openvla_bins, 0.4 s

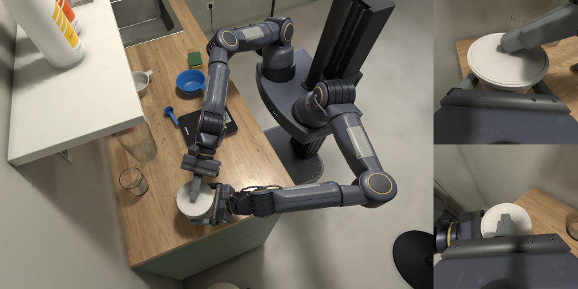R -70 157 759, -23 97 6, -95 -24 21, 0. L -62 198 822, -87 13 47, 15 -85 50, 104. Camera 851, -6 -52 -85

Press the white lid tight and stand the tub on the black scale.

125 122 113 120 126 129 0 127 129 129 129 127 129 229
